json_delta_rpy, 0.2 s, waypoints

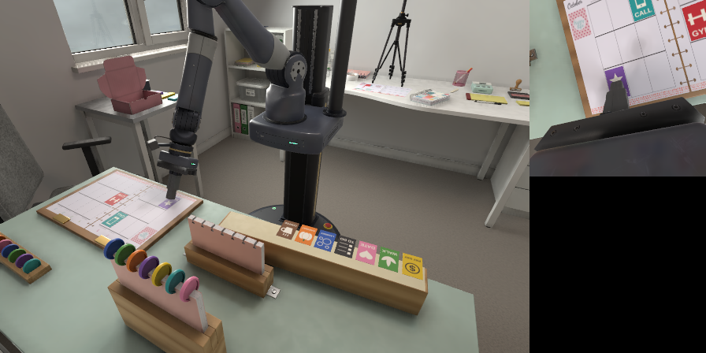R 523 -146 811, 50 0 -86, 0 -100 0, 0. Base. Camera 977 421 1293, -74 -41 -53, -48 88 -1

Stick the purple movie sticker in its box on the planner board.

{"arm": {"position": {"x": 11.9, "y": -0.4, "z": -1.3}, "rotation": {"roll": -0.4, "pitch": 0.2, "yaw": -0.1}}, "base": {"forward": -0.2, "left": -0.8, "turn_left": 0.0}}
